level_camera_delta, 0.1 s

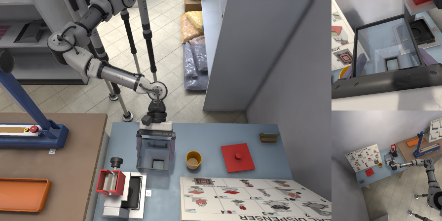R -68 664 216, -7 57 -82, -99 2 10, 104. Base. Camera 1525, -4 86 51, 100 5 0

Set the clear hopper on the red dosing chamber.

R499476500500500500490 B500500500
